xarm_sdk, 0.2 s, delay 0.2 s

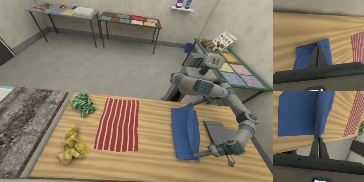R 328 -83 960, -1 -58 -81, 0 -81 58, 5. L 755 -150 881, 13 -57 -81, -5 -82 57, 5. Base. Camera 885 -700 1752, -63 5 -77, -5 99 11
right.set_servo_cartesian([327.9, -83.2, 959.7, 144.4, 0.1, -0.4])
right.set_gripper_position(32)
left.set_servo_cartesian([755.2, -149.6, 881.5, 144.7, -7.5, 1.8])
left.set_gripper_position(30)
base.move(0.0, 0.0, 0.0)

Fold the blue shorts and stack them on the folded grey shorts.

right.set_servo_cartesian([326.8, -37.1, 909.0, 130.9, -0.1, -0.2])
right.set_gripper_position(0)
left.set_servo_cartesian([755.8, -136.1, 864.5, 130.5, -7.2, 2.9])
left.set_gripper_position(0)
base.move(0.1, 0.2, 0.0)
